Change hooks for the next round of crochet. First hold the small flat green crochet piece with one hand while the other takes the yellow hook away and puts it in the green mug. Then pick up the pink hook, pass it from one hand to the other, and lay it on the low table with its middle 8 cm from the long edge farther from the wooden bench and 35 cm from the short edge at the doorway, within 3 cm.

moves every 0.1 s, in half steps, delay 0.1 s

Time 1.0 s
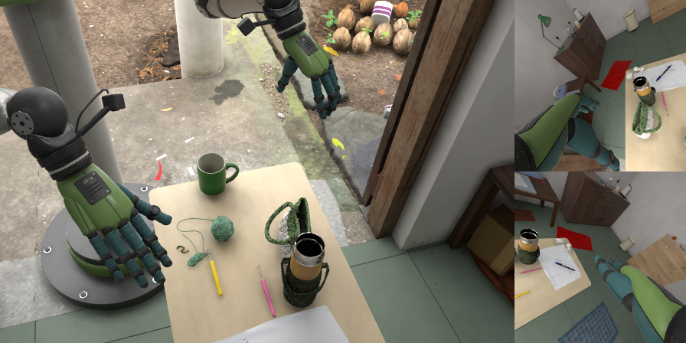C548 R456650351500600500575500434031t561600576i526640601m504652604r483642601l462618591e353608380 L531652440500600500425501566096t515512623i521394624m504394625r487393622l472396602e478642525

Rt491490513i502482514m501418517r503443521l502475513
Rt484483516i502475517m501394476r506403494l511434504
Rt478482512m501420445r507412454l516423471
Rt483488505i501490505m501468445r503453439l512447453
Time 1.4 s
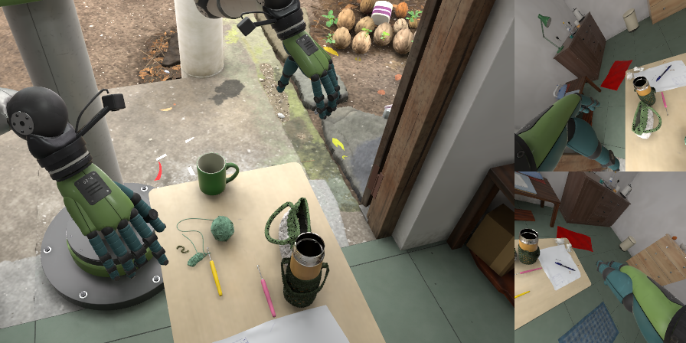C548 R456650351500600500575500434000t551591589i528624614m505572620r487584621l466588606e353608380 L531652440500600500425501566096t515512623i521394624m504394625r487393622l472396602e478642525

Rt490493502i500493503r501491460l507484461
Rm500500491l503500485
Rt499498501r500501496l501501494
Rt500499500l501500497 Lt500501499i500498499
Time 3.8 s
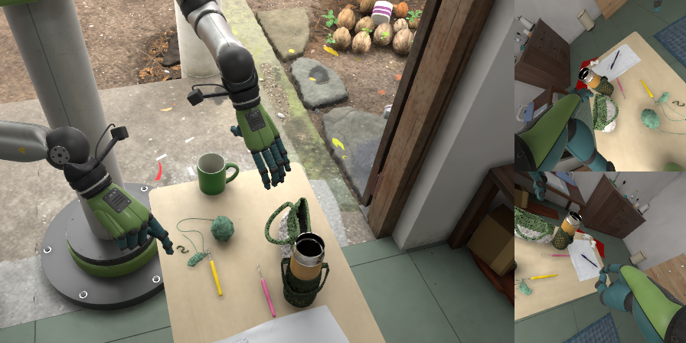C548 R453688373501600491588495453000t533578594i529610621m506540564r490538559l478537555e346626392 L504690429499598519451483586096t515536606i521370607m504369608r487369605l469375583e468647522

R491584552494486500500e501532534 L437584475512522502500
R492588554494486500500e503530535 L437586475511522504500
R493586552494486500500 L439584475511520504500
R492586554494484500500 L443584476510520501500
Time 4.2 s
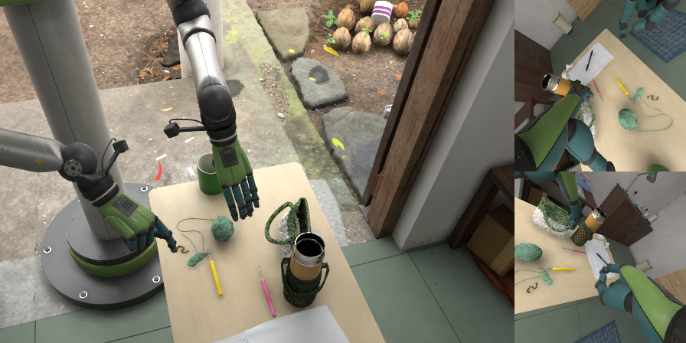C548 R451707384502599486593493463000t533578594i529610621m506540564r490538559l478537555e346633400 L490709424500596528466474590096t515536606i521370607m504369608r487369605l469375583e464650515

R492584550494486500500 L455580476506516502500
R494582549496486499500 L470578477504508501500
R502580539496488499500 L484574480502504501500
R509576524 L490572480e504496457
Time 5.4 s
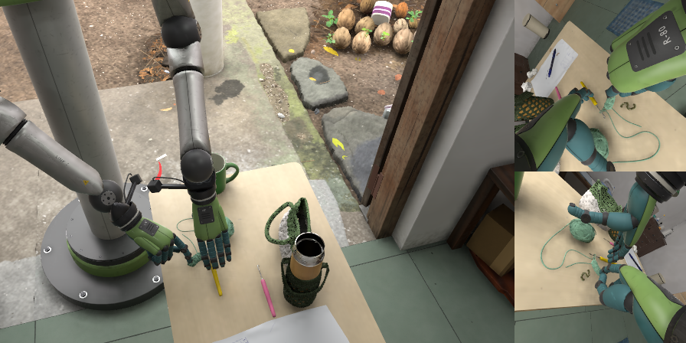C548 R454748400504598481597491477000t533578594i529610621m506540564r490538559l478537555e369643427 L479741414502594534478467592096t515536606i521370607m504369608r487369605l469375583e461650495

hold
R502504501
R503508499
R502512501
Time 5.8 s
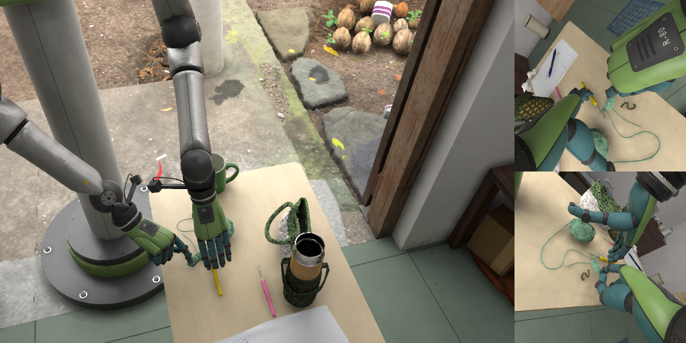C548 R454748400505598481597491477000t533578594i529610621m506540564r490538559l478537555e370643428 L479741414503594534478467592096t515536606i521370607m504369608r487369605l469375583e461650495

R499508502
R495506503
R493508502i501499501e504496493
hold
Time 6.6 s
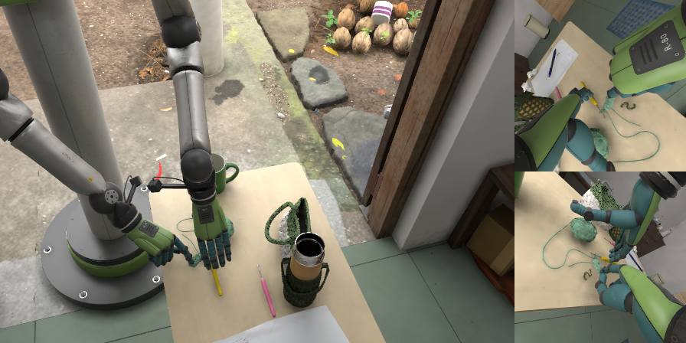C548 R454749400506598481597489476000t533578594i527613621m506540564r490538559l478537555e373643430 L479741414503594534478467592096t515536606i521370607m504369608r487369605l469375583e461650495

Ri503494502
Ri502493502
hold
Ri502492503
Ri502491503
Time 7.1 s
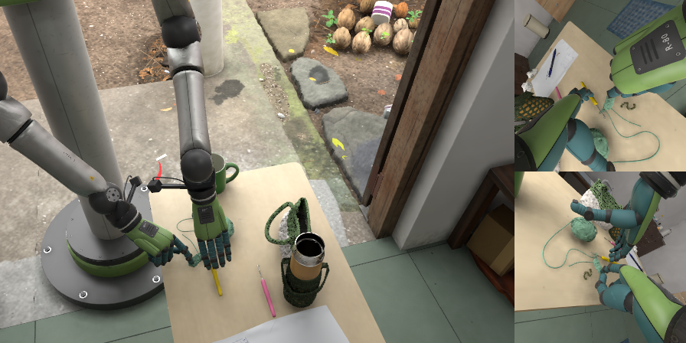C548 R454749400506598481597489476000t533578594i528613620m506540564r490538559l478537555e373642429 L479741414503594534478467592096t515536606i521370607m504369608r487369605l469375583e461650495

R495508503 L502502501500502500500
R493506502501498504500i502490503 L503504503500504500500
L503508503
Ri501491503 L502510501500502500500
R496506501 L500508500
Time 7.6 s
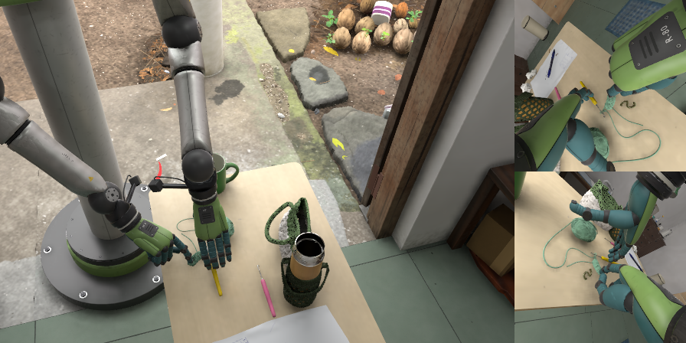C548 R454749400506598481597490477000t533578594i530611621m506540564r490538559l478537555e372642427 L479742415503594534480467592096t515536606i521370607m504369608r487369605l469375583e462650495

L500506500
hold
Ri500492503
R496506501 Lm502500501
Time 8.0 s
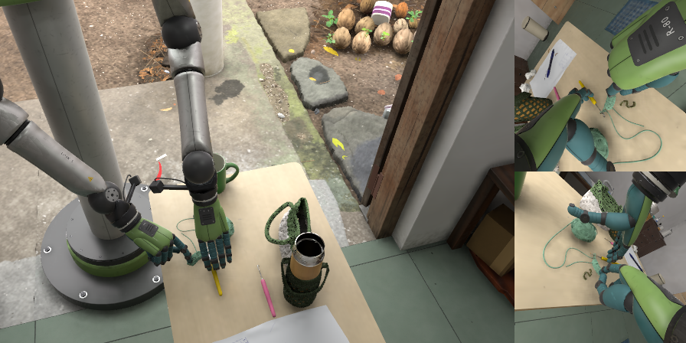C548 R454749400506598481597490477000t533578594i530610621m506540564r490538559l478537555e372642427 L480743415504594533480468593096t515536606i521370607m503370608r487369605l469375583e462650495

hold
hold
R496506501i499493502
Lm502500500
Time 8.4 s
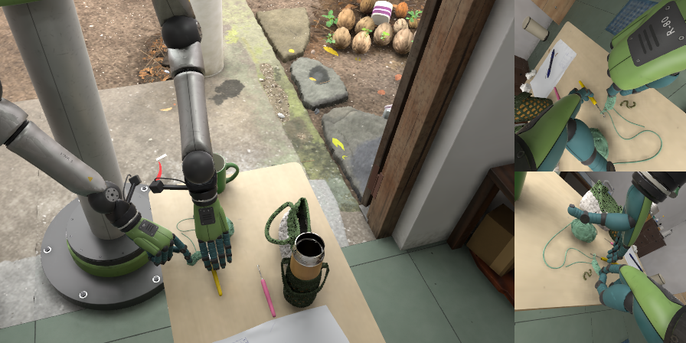C548 R454749400506598481597490477000t533578594i530609622m506540564r490538559l478537555e371642426 L480743415504594533480468593096t515536606i521370607m503370608r487369605l469375583e461650495

Ri499494502 L499498502
Ri500495502 L502496501
R494506498i500496502 L504494499
Ri500496501 L506496500m499500500
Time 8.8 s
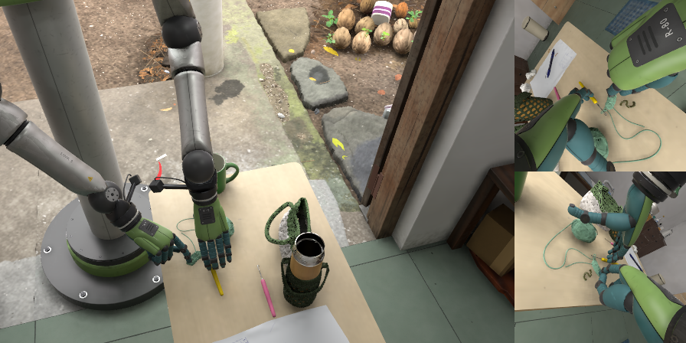C548 R454749400506598481597490477000t533578594i529608622m506540564r490538559l478537555e371642426 L480743415503594534480468593096t515536606i521370607m505370608r487369605l469375583e462650495

L506498502
R496506499i499497501
Ri499497501
hold
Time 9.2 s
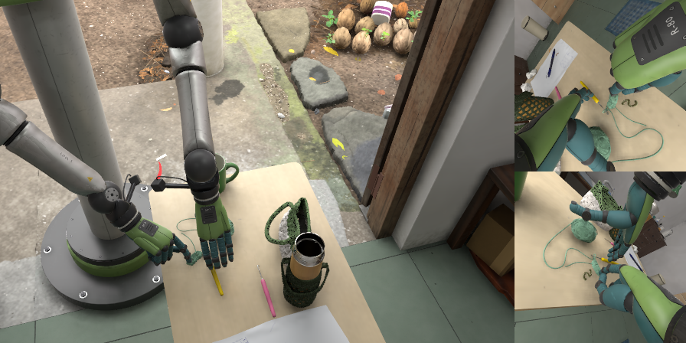C548 R454749400506598481597490477000t533578594i529608622m506540564r490538559l478537555e371642426 L481742415503594534480467592096t515536606i521370607m504370608r487369605l469375583e462650495

Ri499498501
R496504499
Ri499498500 L503504499
Ri500499500 L503508499
R496506499 L501510498
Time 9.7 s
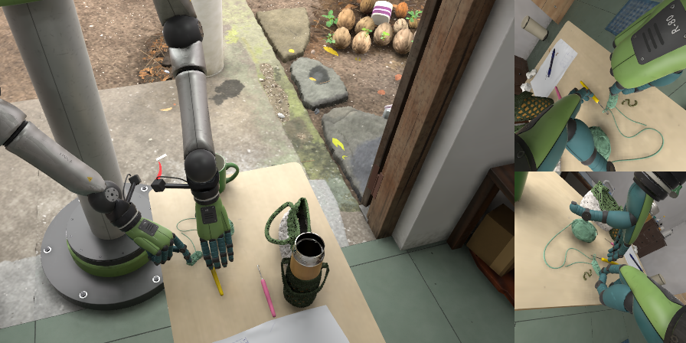C548 R454748400505598481597490477000t533578594i529608622m506540564r490538559l478537555e371642425 L481742415503594534480467592096t515536606i521370607m504370608r487369605l469375583e462650495

L501510498498500499500
hold
L501506503
Ri499499500 L501504503
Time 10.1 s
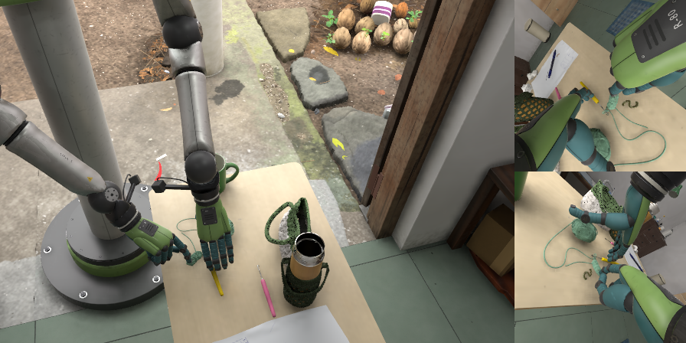C548 R454749400505598481597490477000t533578594i529609621m506540564r490538559l478537555e371642426 L481743414504595532480470593096t515536606i521372607m504370608r487369605l469375583e462650495

L501502503i500498499
hold
hold
Ri500499501
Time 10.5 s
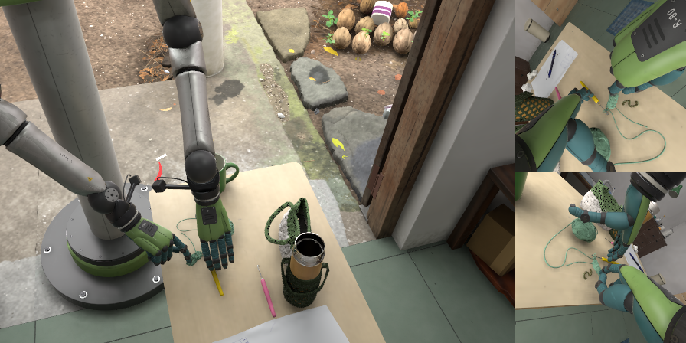C548 R454749400505598481597491477000t533578594i528610621m506540564r490538559l478537555e371642426 L481743415504595532480469593096t515536606i521371607m504370608r487369605l469375583e462650495

Li500498500
hold
L502500501i500498499
L500498500
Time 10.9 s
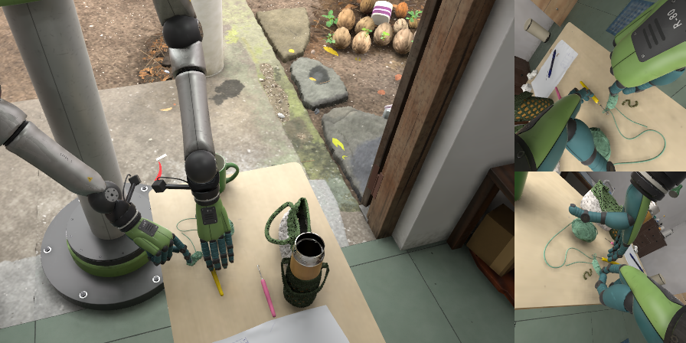C548 R454749400505598481597490477000t533578594i528610621m506540564r490538559l478537555e371642426 L481743415504595532480469593096t515536606i521369607m504370608r487369605l469375583e462650495

L498496499
L496494499
L494496498i500501501
L494498500
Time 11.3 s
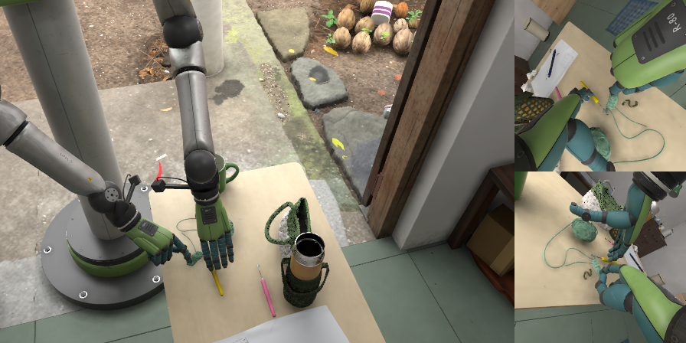C548 R454749400505598481597490477000t533578594i528610621m506540564r490538559l478537555e371642426 L481742415504594533480468593096t515536606i521369606m504370608r487369605l469375583e462650495

hold
Li500501500
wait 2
Ri501499500 L500502500
L500506500
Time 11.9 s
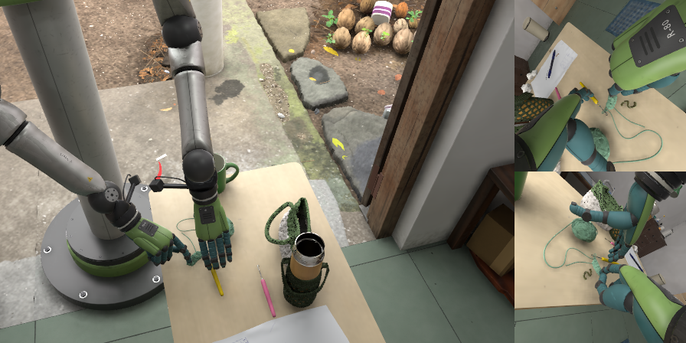C548 R454749400505598481597490477000t533578594i529610621m506540564r490538559l478537555e371642426 L480742415504594533480468593096t515536606i521370607m504370608r487369605l469375583e462650496

L500508500
L500510500
Ri500499501 L501512498
L500512500
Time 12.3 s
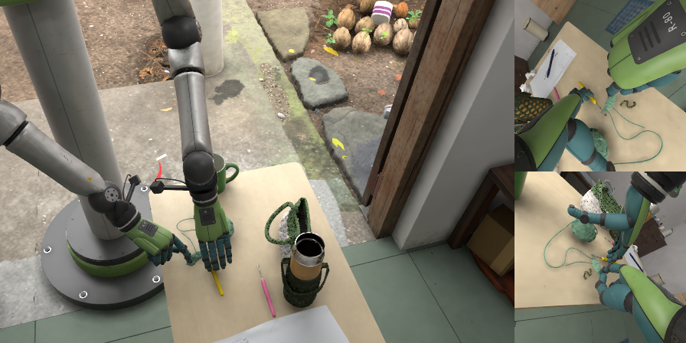C548 R454749400505598481597491477000t533578594i529610621m506540564r490538559l478537555e371642426 L480744415504594533480469593096t515536606i522370607m503370608r487369605l469375583e461650495

L499508502
L499502502
Li498501501m502499500
hold
Ri500498500 Lm503499500
hold
Li498502501
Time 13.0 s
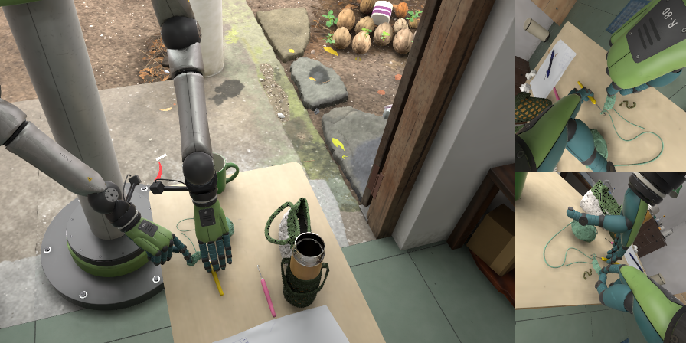C548 R454749400505598481597490477000t533578594i529610621m506540564r490538559l478537555e371642426 L480744415504595532480469593096t515536606i522369607m503370608r487369605l469375583e461650494

Ri500498501
Li497502501m504499500
L501504498
R498506499 L501502496504498501500
L503502491506496502500
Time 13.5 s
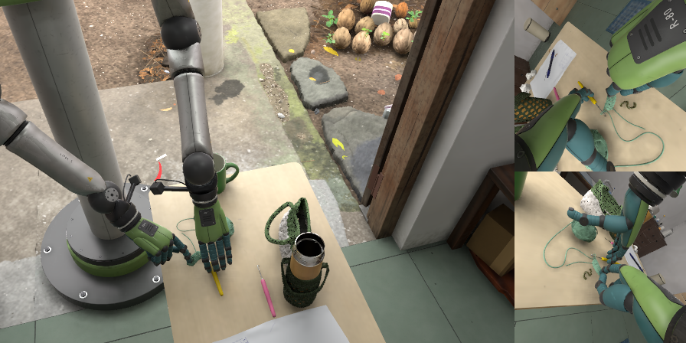C548 R454749400505598481597490477000t533578594i529610621m506540564r490538559l478537555e371642426 L480744414504595532480469593096t515536606i522370607m503371609r487369605l469375583e461650494

R497504501 L505502485i496502501m504498499
L506504481506498500500m504497499
L506502481i495500500
L506502481m505495498
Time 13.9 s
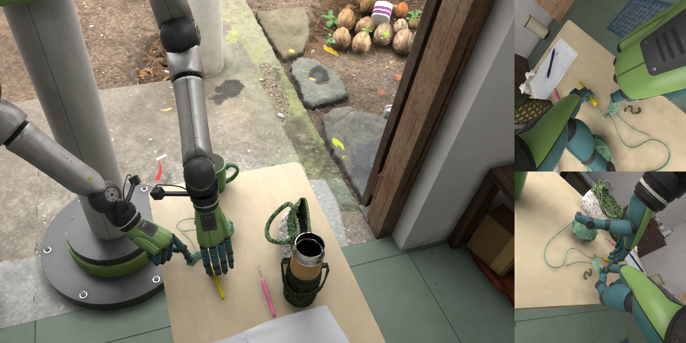C548 R454749400505598481597490477000t533578594i529610621m506540564r490538559l478537555e371642426 L481744411503594534478467592096t515536606i523372608m503373609r487369605l469375583e461649490

L506502481m505495498
L506502483m505494497
L504502487i494500500
Ri501497501 L503502491502500501500i494500499
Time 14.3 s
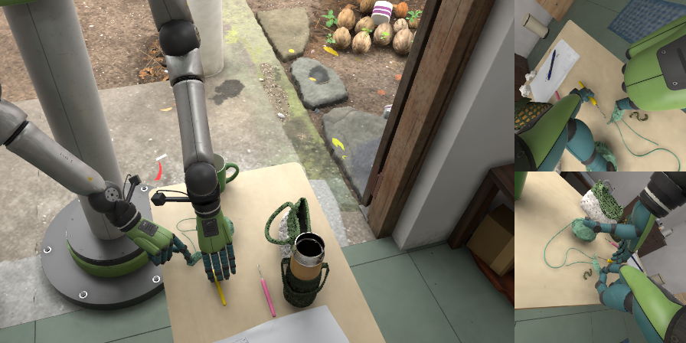C548 R454749400505598481597490477000t533578594i529610621m506540564r490538559l478537555e371642426 L482744407503594534478467592096t515536606i523370607m503371609r487369605l469375583e462648485

Lm506495498
Li493501500
Lm506495498
hold
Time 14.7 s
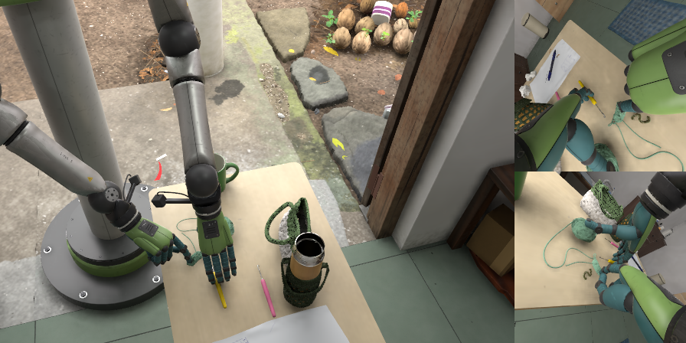C548 R454749400505598481597490477000t533578594i529610621m506540564r490538559l478537555e371642426 L482744407503594535478467592096t515536606i522369606m503370608r487369605l469375583e462647483

hold
L502500501502502501500i492503501m507496498
L503498503504508501500
L509496505506518502500
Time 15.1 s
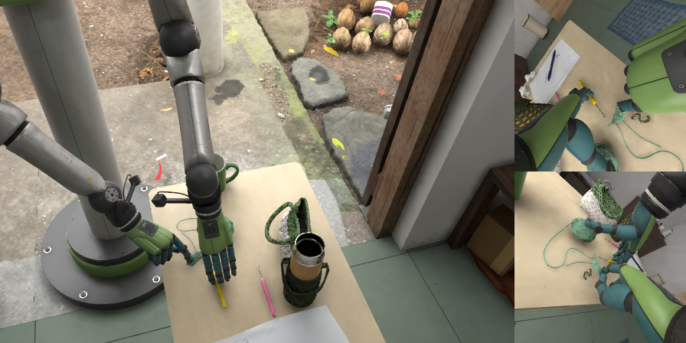C548 R454749400505598481597490477000t533578594i529610621m506540564r490538559l478537555e371642426 L483744407503594535479466592096t515536606i522369606m503369608r487369605l469375583e462647483

L514494509508526501500
L518494510508530501500i491504502m507498498
Ri500498501 L518494510508532501500
L520494509508534501500i491505502m508498498
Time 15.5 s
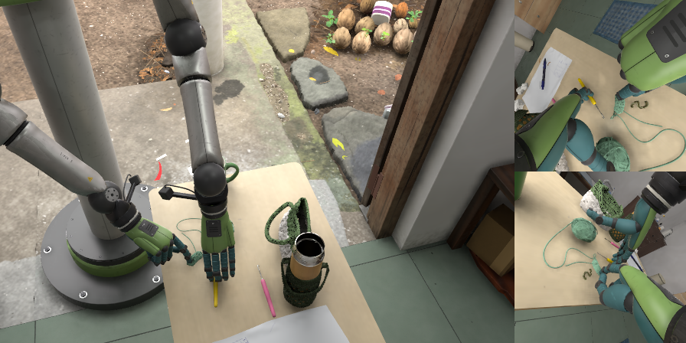C548 R454749400505598481597490477000t533578594i529610621m506540564r490538559l478537555e371642426 L486743409510592539498461592096t515536606i522369606m503368608r487369605l469375583e466646483

L519496506508534501500m508498499
L520496504506534500500m508499499
L518496504507534498500
L518496502507534498500i490504501
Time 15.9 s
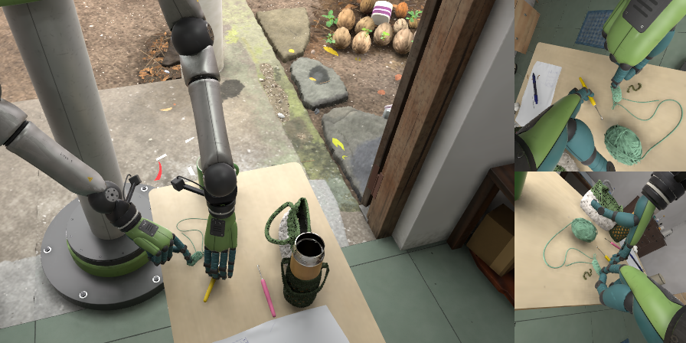C548 R454749400505598481597490477000t533578594i529610621m506540564r490538559l478537555e371642426 L490742410520589540521456587096t515536606i522370607m503369608r487369605l469375583e470643481

L517496499505534497500
L515498499505534497500m509499499
L513498498505534497500
L509498497504534499500i490503501
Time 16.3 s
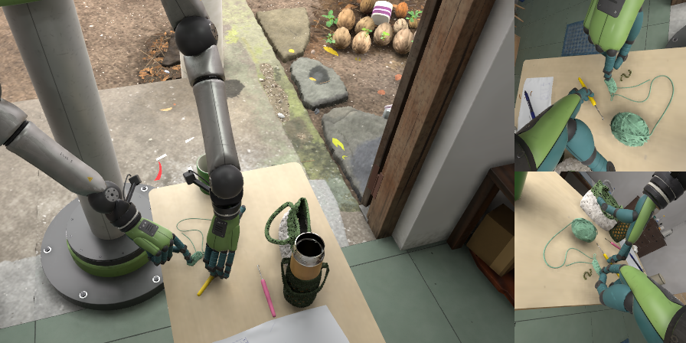C548 R454749400505598481597490477000t533578594i529610621m506540564r490538559l478537555e371642426 L494741410532587537542452577096t515536606i522371607m503370608r487369605l469375583e472641478

L509498497504532499500
L508498496503526497500i489503501
L503498497503516499500m510498500
L503500499503508499500
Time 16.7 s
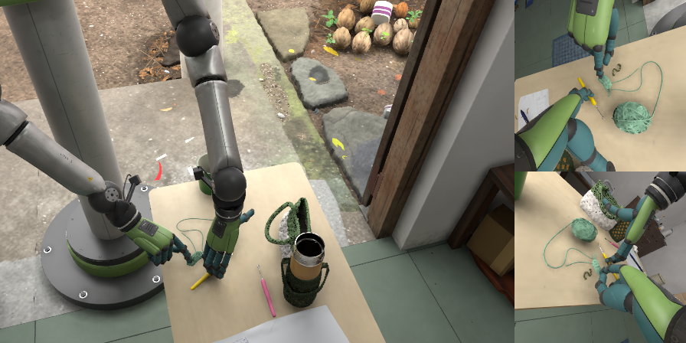C548 R454749400505598481597490477000t533578594i529610622m506540564r490538559l478537555e371642426 L496740409541586531557450565096t515536606i522371607m503370608r487369605l469375583e473639475

Lm510499500
L500500500500500500500
Lm511499499
Li488503500
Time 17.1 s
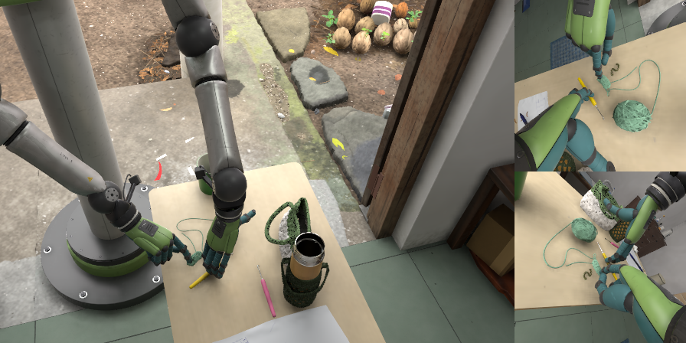C548 R454749400505598481597490477000t533578594i529610622m506540564r490538559l478537555e371642426 L496740409541586530558449564096t515536606i522371607m503369608r487369605l469375583e474639474

Li499500500m501500500
Lt500498502i498502503m501504502r500501501
Lt501491508i496508508m501539507r500520508l500506507
Ri501498500 Lt501484513i494519514m502573491r500567502l504541522
L502502501t498479514i495519513m503576467r502582477l508576507
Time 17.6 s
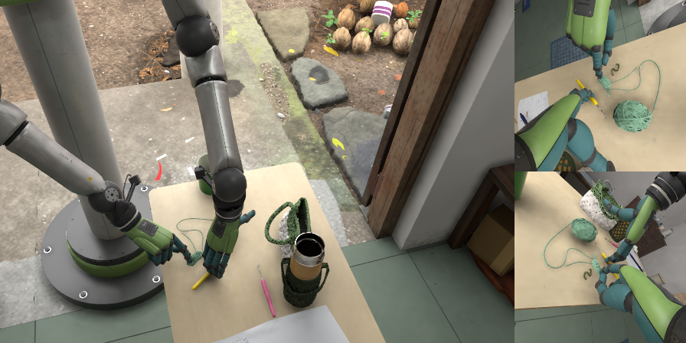C548 R454749400505598481597490477000t533578594i529610621m506540564r490538559l478537555e371642426 L496740409541586530558449564096t515534609i521373610m503379612r487374607l469376584e474639474

Lt501484509i497516509m502548460r503564453l509576472
Ri501498501 L500500500l505544458
Lt500496501m501504491l503512469
Lm500501497l500501489
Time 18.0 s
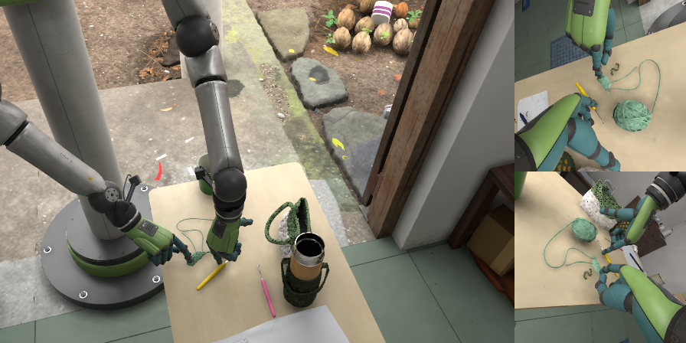C548 R454749400505598481597491477000t533578594i529610621m506540564r490538559l478537555e371642426 L497740409541586530558449564074t516513623i516393623m506456577r490459572l478460572e473639474

Lt499500500m500500499l501500496
Lr500500499
L500496500t500489502i499511502
L499486497497496501500t500484501i499516501l500500499
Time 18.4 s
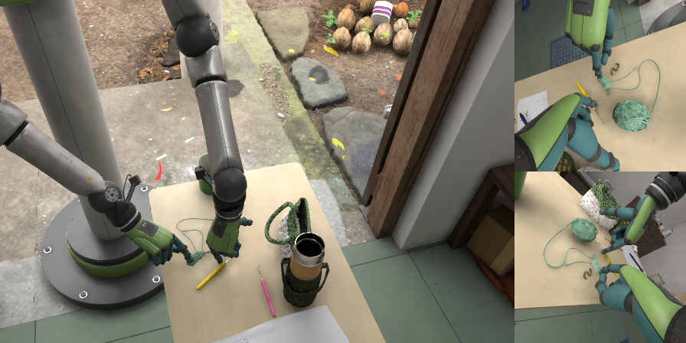C548 R454749400505598481597490477000t533578594i529610621m506540564r490538559l478537555e371642426 L497740409541586530558449564072t515512623i516394624m506457574r490460567l479461560e473639474

L499480496495486503500t500484498i500516497
L498486493490472505500t500489493i500512491
Ri500497501 L497494491487462508500t500489486i501511483
L495502490484456509500t501490485i501511486
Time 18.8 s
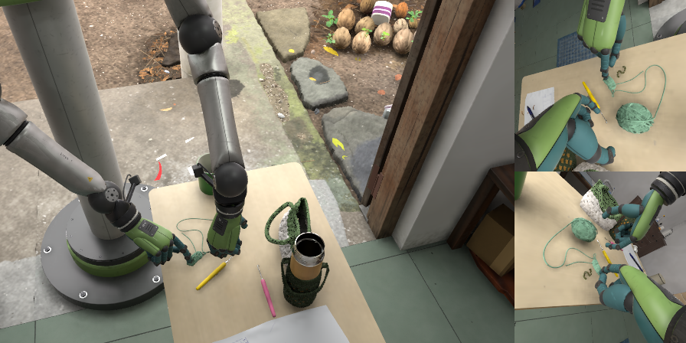C548 R454749400505598481597490477000t533578594i529610621m506540564r490538559l478537555e371642426 L496737408537588531552453572044t515494622i515414621m506457574r490460566l478461560e475640478

L494508485482452511500t501489489i501510492
L494510487482452511500t501488494i501510498
L496510488482452509500t501490498i501505500
L497510491482452509500t501497500i501505500
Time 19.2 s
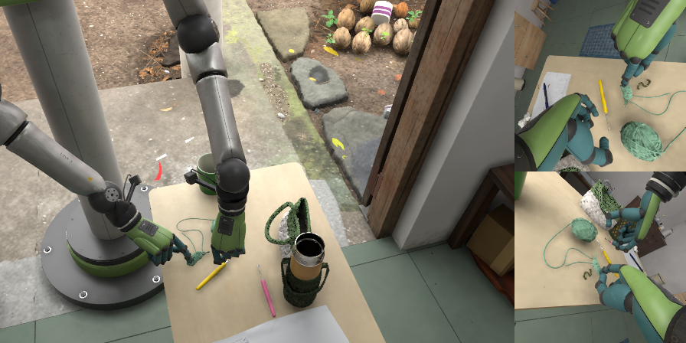C548 R454749400505598481597490477000t533578594i529610621m506540564r490538559l478537555e371642426 L494738405518594529525467591024t516481607i517428608m506457574r490460566l478461560e472643482

L495510490482450509500i500504500
Ri500498502 L493510489482452509500t500501500
L494508487480452508500t500498500i500502500
L495510490482452509500t500496500
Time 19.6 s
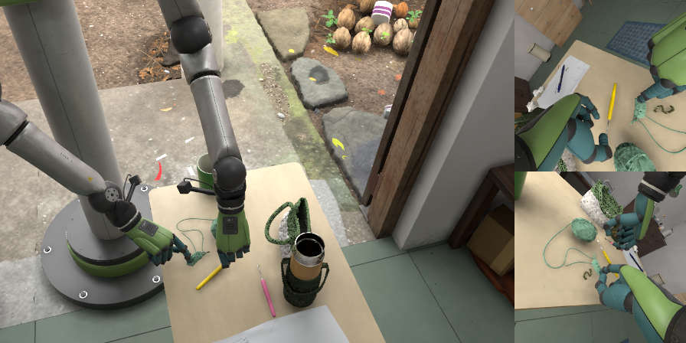C548 R454749400505598481597490477000t533578594i529610622m506540564r490538559l478537555e371642426 L493741402501598518487482598017t517477607i517433608m506457574r490460566l478461560e466647486

Ri501499500 L493510489482452509500t500497499i501504499
Ri501500499 L492510491482452509500t500499500i500500499
R496504499 L492510491482452509500t500498499i500502499
Ri501498500 L493510489482452509500t500499500i499498500
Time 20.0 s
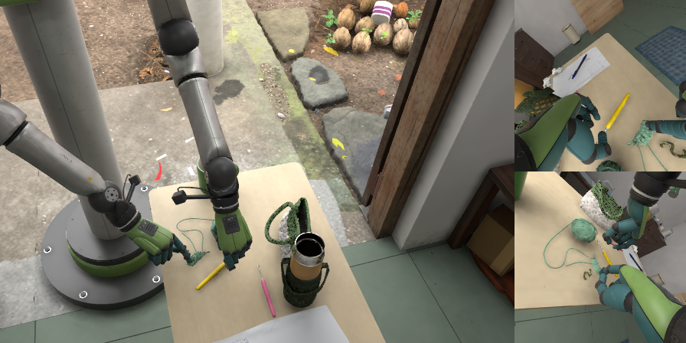C548 R454749400505598481597490477000t533578594i529610622m506540564r490538559l478537555e371642426 L491742400491599504457492590012t517473606i518435607m506457574r490460566l478461560e459649487

R498504499 L492514491482456509500i500499501
R499504502i500497501 L494520494487462506500
L495520496492474504500
Ri500497501 L497518497495488503500e498496482
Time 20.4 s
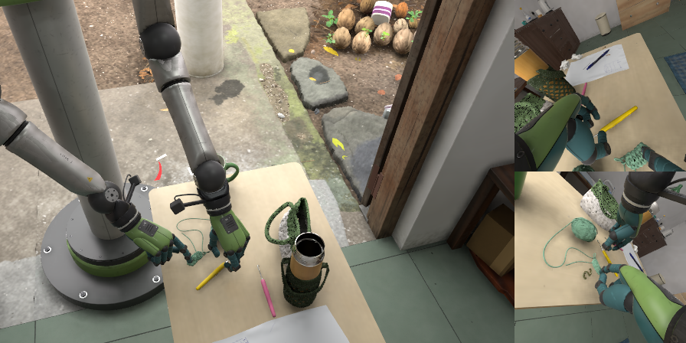C548 R454749400505598481597491477000t533578594i529611621m506540564r490538559l478537555e371642426 L490745397485598488430498572012t517472606i518434608m506457574r490460566l478461560e449650483

Ri500496501 L500514500e511496491
Le506498496
Ri500496502
L500500500
